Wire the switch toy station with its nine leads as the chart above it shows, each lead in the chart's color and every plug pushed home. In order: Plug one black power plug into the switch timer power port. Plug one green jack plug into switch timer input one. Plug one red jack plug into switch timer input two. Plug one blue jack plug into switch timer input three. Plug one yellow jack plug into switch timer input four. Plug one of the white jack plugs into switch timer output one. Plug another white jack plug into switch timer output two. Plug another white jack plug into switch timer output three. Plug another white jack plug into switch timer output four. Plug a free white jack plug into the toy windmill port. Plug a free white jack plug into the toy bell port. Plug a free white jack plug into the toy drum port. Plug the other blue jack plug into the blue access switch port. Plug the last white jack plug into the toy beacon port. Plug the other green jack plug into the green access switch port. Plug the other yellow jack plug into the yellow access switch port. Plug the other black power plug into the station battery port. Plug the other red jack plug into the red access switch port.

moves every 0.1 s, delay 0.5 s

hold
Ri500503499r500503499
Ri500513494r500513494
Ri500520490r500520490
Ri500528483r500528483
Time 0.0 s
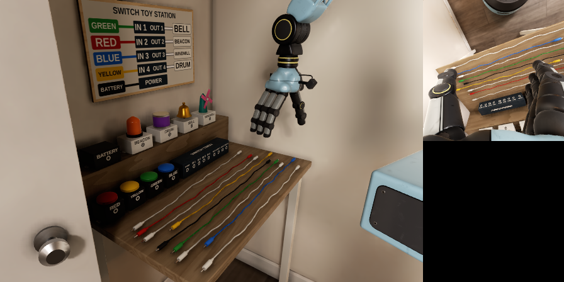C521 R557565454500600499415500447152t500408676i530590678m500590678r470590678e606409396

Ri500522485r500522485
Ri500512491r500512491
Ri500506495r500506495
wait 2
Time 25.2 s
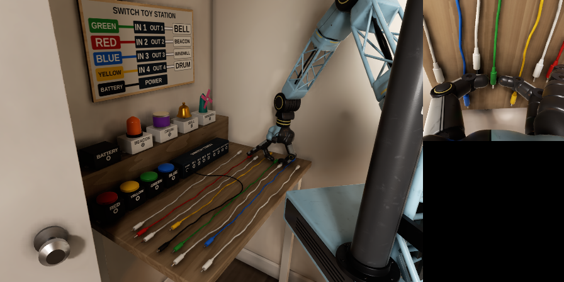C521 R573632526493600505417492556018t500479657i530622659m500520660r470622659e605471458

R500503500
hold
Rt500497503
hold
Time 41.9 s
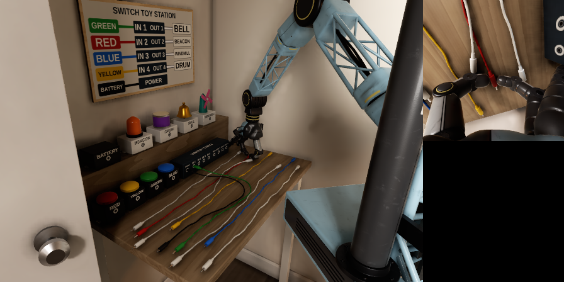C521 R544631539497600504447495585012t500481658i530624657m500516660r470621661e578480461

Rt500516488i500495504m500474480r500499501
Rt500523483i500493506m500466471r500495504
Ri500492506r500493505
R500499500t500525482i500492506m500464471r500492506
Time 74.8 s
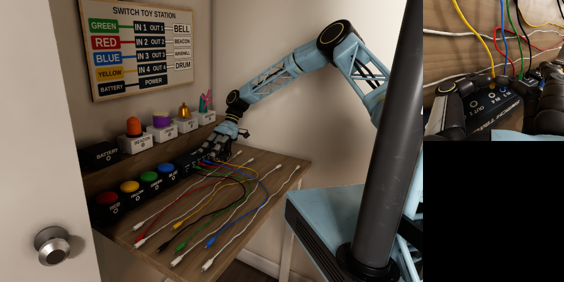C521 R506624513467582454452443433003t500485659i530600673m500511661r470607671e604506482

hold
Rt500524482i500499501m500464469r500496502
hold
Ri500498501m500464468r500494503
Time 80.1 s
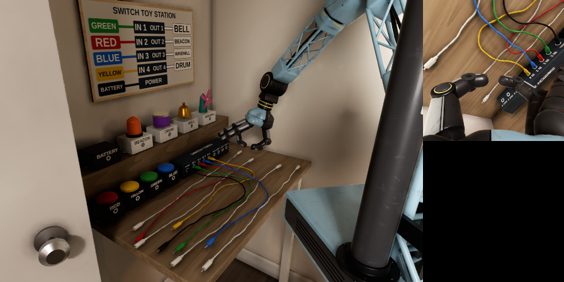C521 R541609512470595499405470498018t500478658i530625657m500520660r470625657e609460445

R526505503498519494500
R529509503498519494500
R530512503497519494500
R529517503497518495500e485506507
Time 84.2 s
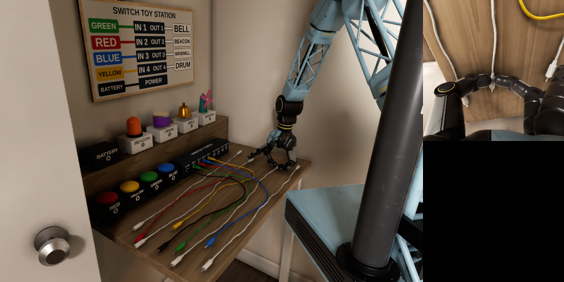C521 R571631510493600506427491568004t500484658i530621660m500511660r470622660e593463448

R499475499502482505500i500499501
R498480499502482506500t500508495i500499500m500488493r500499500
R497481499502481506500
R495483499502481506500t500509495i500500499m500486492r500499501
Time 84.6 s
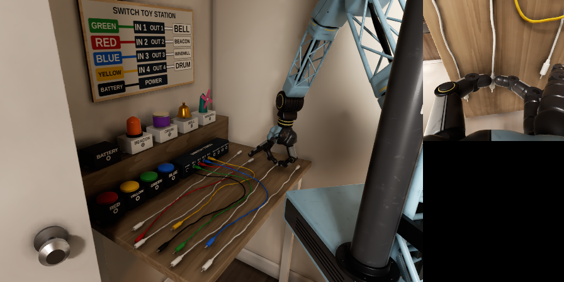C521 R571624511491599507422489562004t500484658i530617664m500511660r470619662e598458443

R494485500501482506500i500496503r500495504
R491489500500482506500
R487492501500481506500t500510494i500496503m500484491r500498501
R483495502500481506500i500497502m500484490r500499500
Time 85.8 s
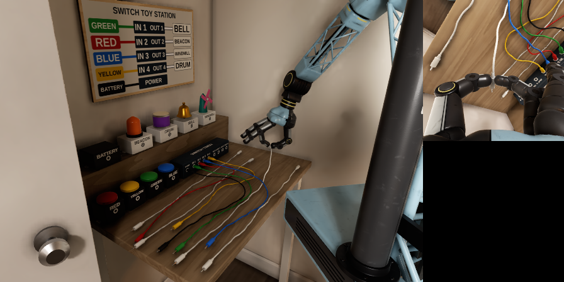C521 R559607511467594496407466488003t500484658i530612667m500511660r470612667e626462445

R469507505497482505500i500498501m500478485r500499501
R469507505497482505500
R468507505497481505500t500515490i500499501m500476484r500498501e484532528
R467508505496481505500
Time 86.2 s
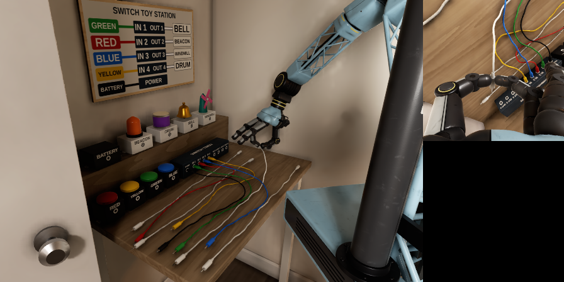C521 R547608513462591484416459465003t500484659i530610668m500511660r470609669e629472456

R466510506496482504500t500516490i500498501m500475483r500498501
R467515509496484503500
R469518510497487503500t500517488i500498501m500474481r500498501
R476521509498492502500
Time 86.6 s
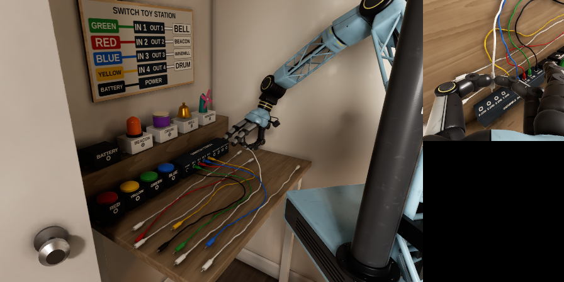C521 R535611514461587470431451447003t500484659i530607669m500511660r470608669e625485468

R484521508t500518488i500498501m500473480r500498501
R490516506
R494510504t500519487i500498501m500472479r500498501
R497505502
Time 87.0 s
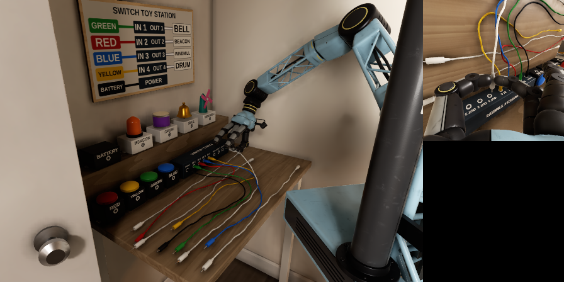C521 R521616517466583456449444435003t500484659i530605671m500511661r470606670e614501479

R500501501i500498501m500471478r500498501
Rt500520486m500470477r500498501
hold
Rt500521485i500498501m500469476r500498501
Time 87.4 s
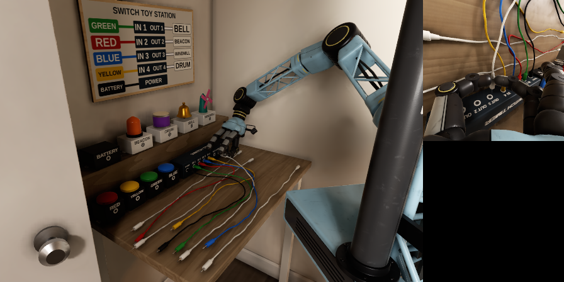C521 R515623520467582453453443433003t500485659i530604671m500511661r470604671e610508483

hold
R499500501i500498502m500468475r500498501
R497500503t500522484i500498502m500467474r500498501
R495500505
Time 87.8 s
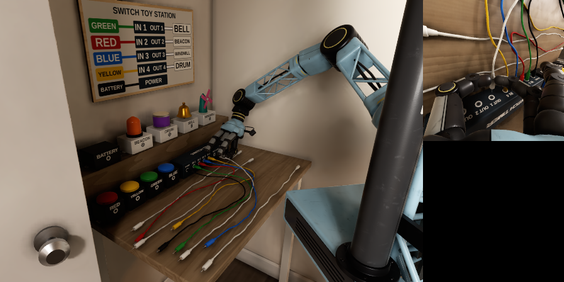C521 R515624520467582453453443433003t500485659i530602672m500511661r470602672e609509483

R493500505t500522483i500498501m500466472r500498501
R493500505
R493500505t500523482i500498501m500465471r500498501
R494500504
R495499503t500524482i500498501m500464470r500498501
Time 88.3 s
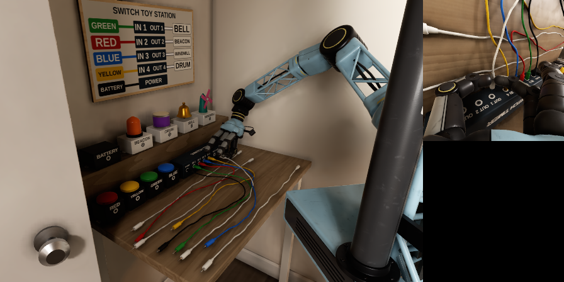C521 R514624522467582454452443433003t500485659i530600674m500511661r470599674e608510483

R497499504
R498500503t500524481i500498501m500464468r500498501
hold
hold
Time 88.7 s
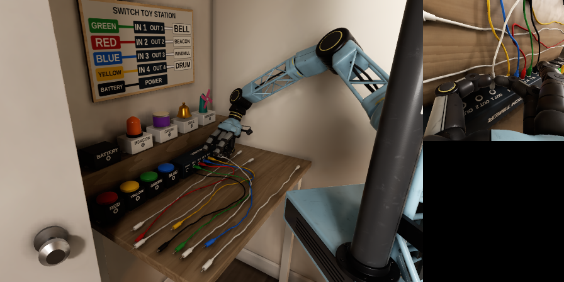C521 R511624523467582453453443433003t500485659i530598675m500511661r470598674e606512484

hold
R497499502
R494499504
R492499506
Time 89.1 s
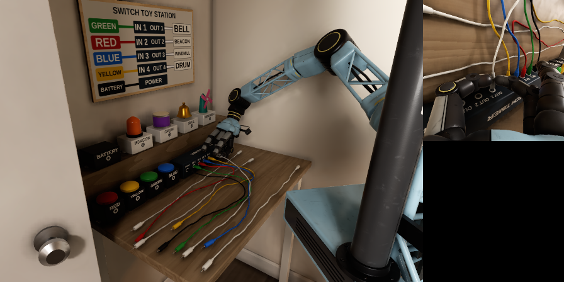C521 R510624524467582453453443433003t500485659i530596676m500512661r470596675e605512484

R491499506
R493499505
hold
R497499503
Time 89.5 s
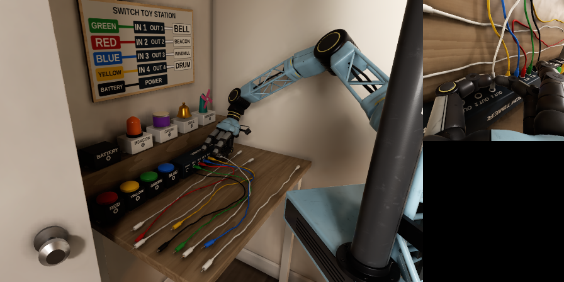C521 R510624524467582453453443433003t500485659i530596676m500511661r470596675e604513484

R498499501501500500500
hold
R498499502
hold
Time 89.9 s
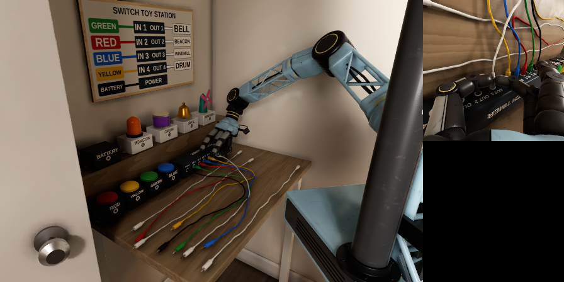C521 R508624525467582453452443433003t500485659i530596676m500511661r470596675e603513485

hold
R499499501t500513491m500479486
R500499500t500500501m500499500
Rt500499500m500501500
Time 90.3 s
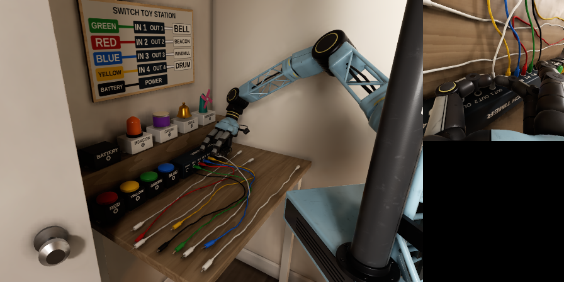C521 R508624525468582454452443433003t500485659i530596676m500511661r470596675e603513485

hold
Rt500499500m500501500
Rt500498500m500502500
Rt500494500i500502499m500505500r500502499
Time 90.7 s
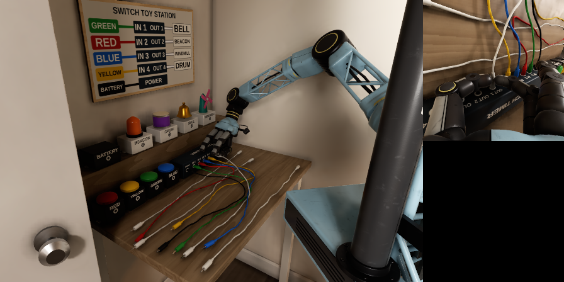C521 R509624525468582454452443433003t500485659i530596676m500511661r470596675e603513484

Rt500491499i500515492m500508500r500514493
Rt500494499i500522487m500506499r500520488
Rt500498499i500520487
Rr500514490
Rt500501500i500508493
Rt500499500i500506494m500501500r500507495
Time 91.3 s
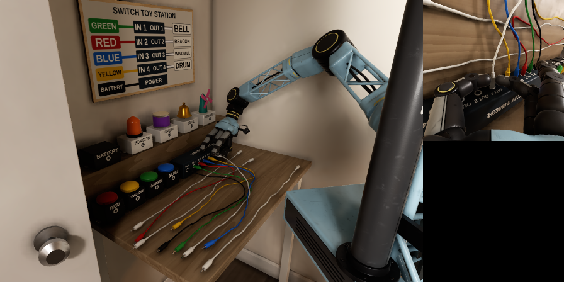C521 R508624525467582454452443433008t500482659i530596676m500514661r470596675e603513484

R502498501i500505496m500502500r500505496
R505494501501500499500
R510487500502502498500i500501499
R515481498503504498500
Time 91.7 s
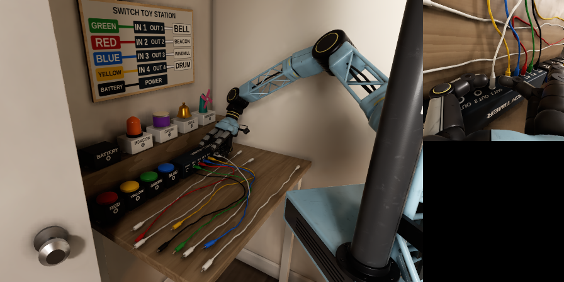C521 R508624525467582454452443433019t500477658i530618663m500520660r470616663e603513484

R521477492503510497500i500501499
R525476487503515497500i500503497
R523480487503518497500i500503497
R518486493503519497500i500504496
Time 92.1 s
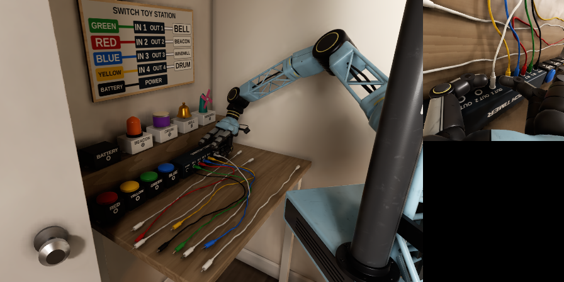C521 R509623525468583454452444432021t500476658i530625657m500521660r470624658e604512484

R514492498503520496500
R512494499503519496500
R512495500502519496500
R511496501502519496500
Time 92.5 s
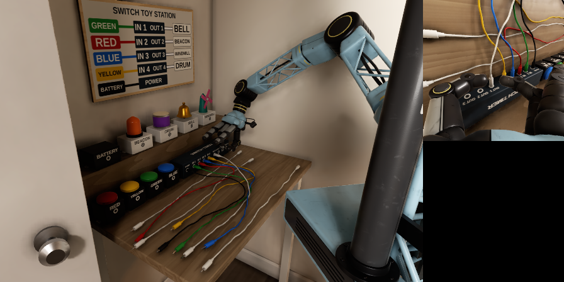C521 R517615523466586462441449437022t500476658i530622660m500522660r470624657e611497477

R510497502502519496500
R510497502502519496500
R510498502501519496500
R509498502501519495500
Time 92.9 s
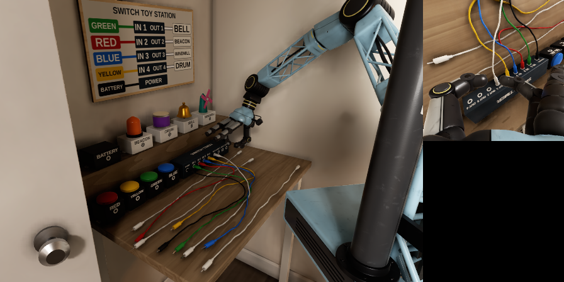C521 R523610521462589476424455454022t500476658i530621660m500522660r470624657e615483468

R508498502501519495500
R508498503501519495500
R509499503500519495500
R508499504500519495500
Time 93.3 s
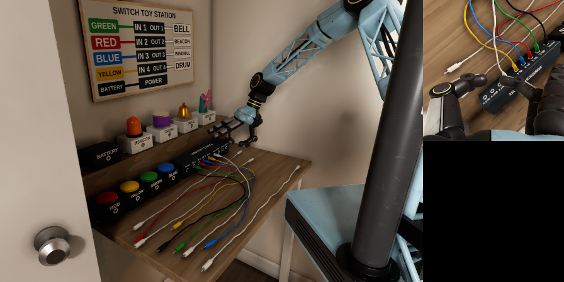C521 R528609522462592491410461479022t500476658i530621660m500522660r470624657e613472459

R507500503500519495500
R508499503499519495500
R508500504499519495500
R508501505499519495500
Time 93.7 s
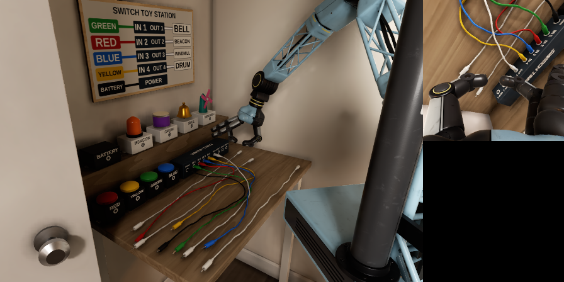C521 R531609523467594500406467501022t500476658i530621660m500522660r470624657e607467454

R508501504498519495500
R509502504498519495500
R509503504498519496500
R508504504498519496500
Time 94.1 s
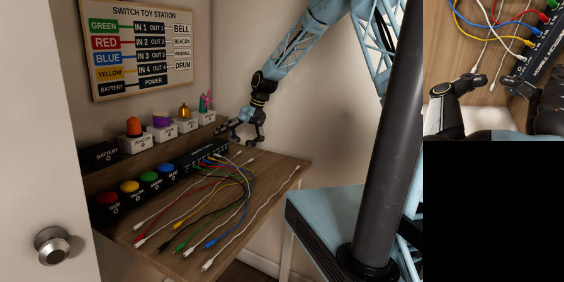C521 R535609525475597507408474531022t500476658i530621660m500522660r470624657e596462448

R509505504497519496500
R510507505497519496500
R511510505496519496500
R511513506496519497500
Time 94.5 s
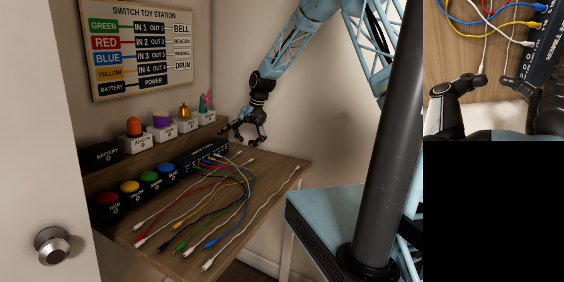C521 R538609527483598510417480552022t500476658i530621660m500522660r470624657e589461446

R510515506496519497500
R510515505497517498500
R507512504498513498500
R505508502499508499500
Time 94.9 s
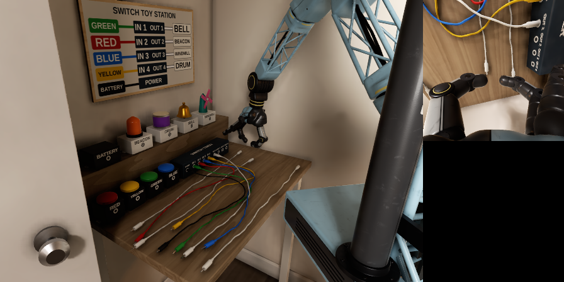C521 R543612529491599510436487576022t500476658i530621660m500522660r470624657e580463445

R502504501
R501501500500501500500
hold
hold
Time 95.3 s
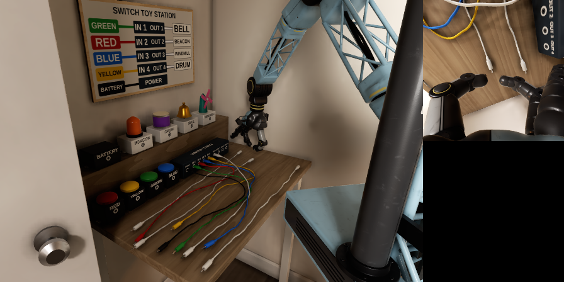C521 R547617531496600506456493589022t500476658i530621660m500522660r470624657e576467448

R499502499
R497505497
R493511493500499500500
R490516491
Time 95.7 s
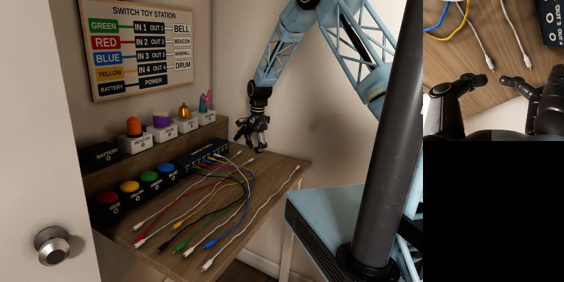C521 R548620531498600505462495593022t500476658i530621660m500522660r470624657e574469449

R491519491500499500500
R493520493500499500500
R496517495
R498514498
R500509500
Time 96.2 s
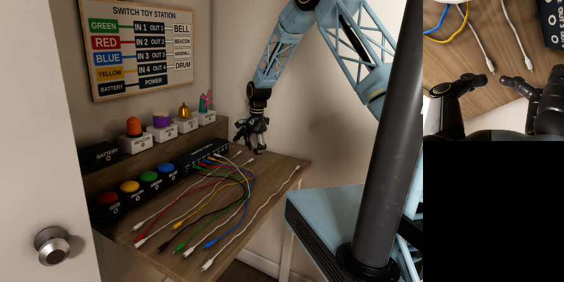C521 R546623530498600505462495592022t500476658i530621660m500522660r470624657e573470450

R501506500
R500502501
R500501500
hold
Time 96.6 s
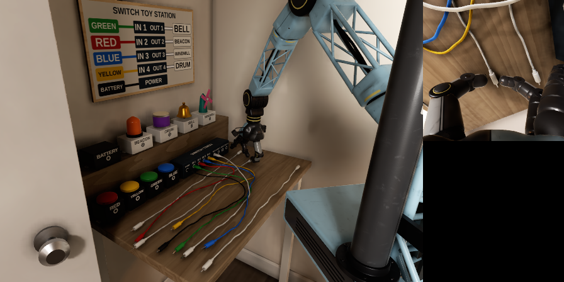C521 R544630527498600505461495592022t500476658i530621660m500522660r470624657e570473453

hold
R501501501t500499501
R501502501
hold
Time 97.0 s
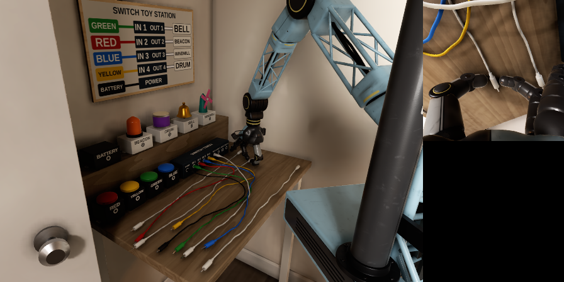C521 R544632527498600505461495592022t500476657i530621660m500522660r470624657e570474453

R501502501
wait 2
R501499501t500502501i500503497m500496500
R501497501t500504501m500495500
R500496500m500495500
Rt500504500m500495500
R500499500t500504500m500495500
Rt500504500m500495500
Rt500504500m500495500
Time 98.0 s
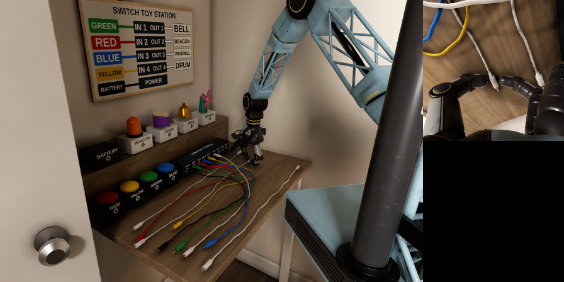C521 R544632528498600505461495592018t500478658i530621660m500519660r470624657e570474453

Rt500501500m500495500
Rt500508495i500502498m500487492r500497502
Rt500516488i500499501m500475480r500493506
Rt500523482i500496504m500467470r500492506
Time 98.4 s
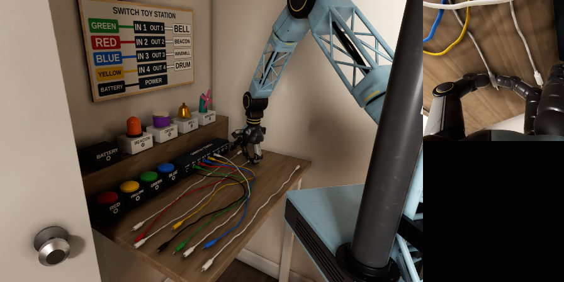C521 R544631528498600505461495592009t500481658i530620661m500514660r470624657e570474453

Ri500493505m500467471r500492506
Rt500525482i500493505m500464470r500492506
R500499500i500492505r500492505
R500496500i500492505r500492505
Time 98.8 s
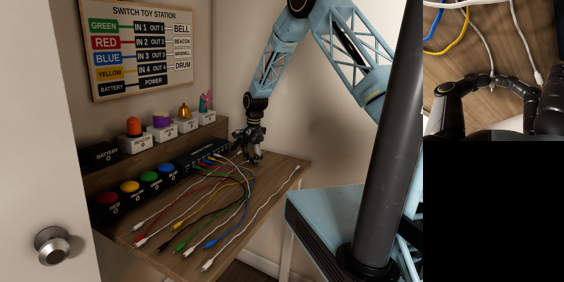C521 R544631528498600505461495592004t500483658i530619662m500510660r470621660e570474453

R500492500t500525481i500492505r500492505
R500486499i500492505r500492505
R501478500500498500500i500493504r500492505
R503470501501495500500r500491504
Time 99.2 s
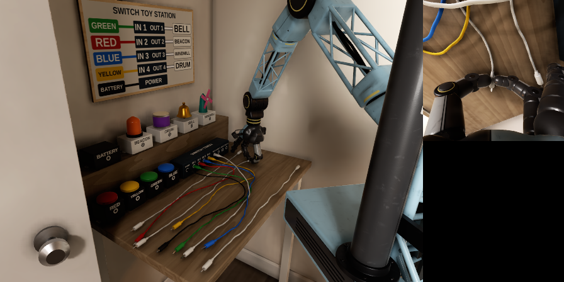C521 R544631528498600505461495592003t500484659i530612667m500511660r470613666e570474453

R506470503502489501500
R509476504503484502500
R511483505504482503500i500498501r500498501
R511486505504481503500
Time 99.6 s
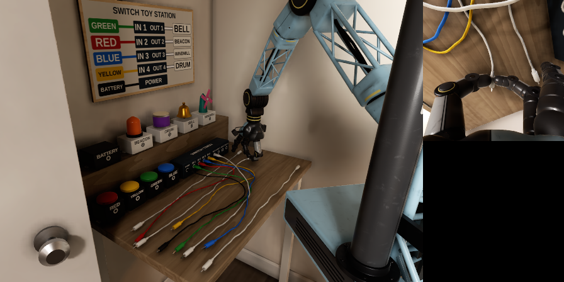C521 R544627527498600505461495592003t500484659i530602673m500511661r470603672e571472452

R510487504504481503500
R509488505503481503500
R507490504502481503500
R505492503502481503500
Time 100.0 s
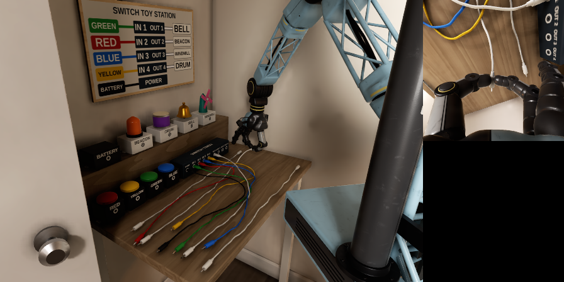C521 R546616529495600508446491583003t500484659i530599675m500511661r470595676e577466447

R502494502502481504500
R500495501502481504500
R498497500501481503500
R496498499501481503500e517505507
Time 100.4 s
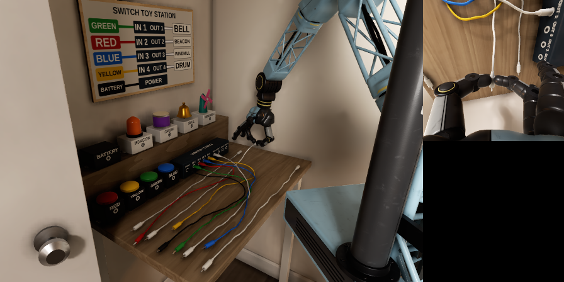C521 R550611531487599511423483562003t500484659i530598675m500511661r470594676e591462446

R495499499501481503500
R494500499500481503500
R492501498500481503500
R490501498500481503500
